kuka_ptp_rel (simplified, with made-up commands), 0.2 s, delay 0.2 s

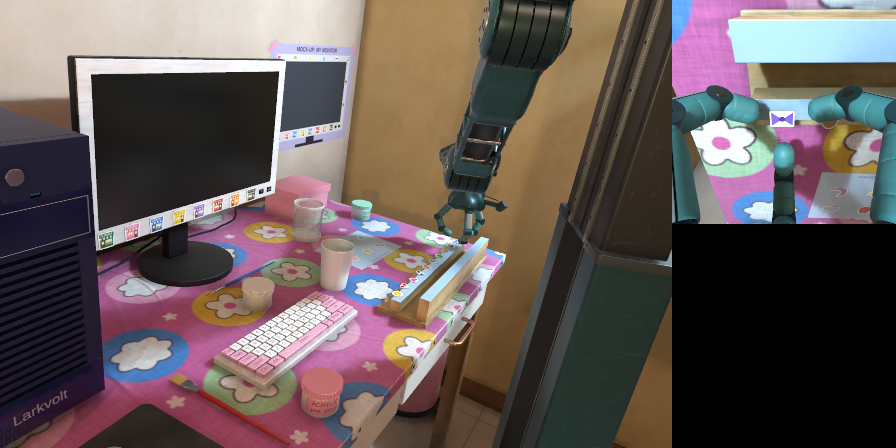R joints 87 35 55 -34 -67 -120, 49 -529 46, 0 0 -100, 77 64 0, 42, tips 0 -29 136, 26 15 137, -26 15 137. Torso joints 688. Base. Camera 188 798 548, 14 -92 -36, -98 -19 11

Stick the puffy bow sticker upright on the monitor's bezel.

PTP_REL {A1 -0.13, A2 0.04, A3 -0.69, A4 -0.20, A5 0.47, A6 0.52}
GRIP(32.1)
SET_thumb({thumb_x 0.0, thumb_y 3.0, thumb_z 0.0})
SET_index({index_x -3.0, index_y -2.0, index_z 0.0})
SET_middle({middle_x 2.0, middle_y -2.0, middle_z 0.0})
